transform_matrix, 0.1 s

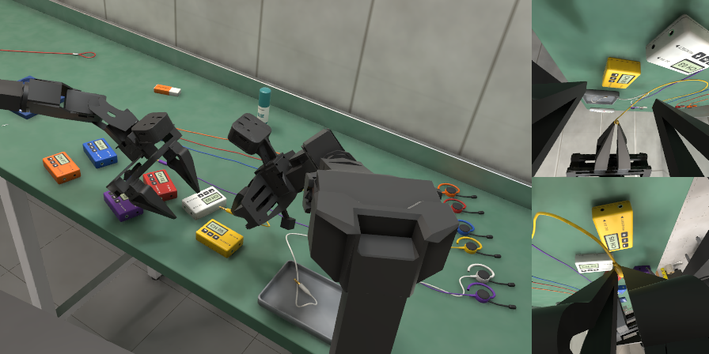R 411 -207 93, 7 66 -75, -100 10 -1, 5. L 413 -108 66, 3 -77 -64, 98 -11 18, 64. Camera -169 -465 659, 74 27 -62, 41 -91 8
right matrix: -0.066 -0.995 0.075 0.411 -0.745 0.099 0.660 -0.207 -0.664 -0.012 -0.748 0.093; gripper: 0.005
left matrix: 0.209 0.978 0.029 0.413 0.630 -0.112 -0.768 -0.108 -0.748 0.179 -0.639 0.066; gripper: 0.064

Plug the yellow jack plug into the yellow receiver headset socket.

right matrix: -0.097 -0.990 0.103 0.401 -0.741 0.141 0.657 -0.233 -0.665 -0.013 -0.747 0.075; gripper: 0.000
